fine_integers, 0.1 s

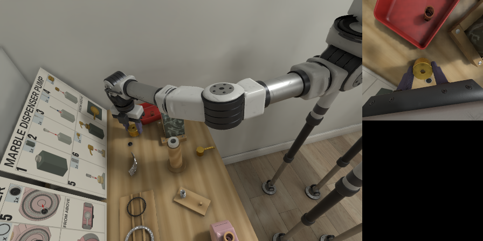R 879 7 29, -1 0 -100, -98 22 1, 44. Base. Camera 604 512 644, 11 -67 -74, -99 -10 -6
87875,707,2867,19619,-24448,-170,4400,0,0,0

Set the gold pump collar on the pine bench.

87801,638,1667,19642,-24444,-146,3431,5,3,1
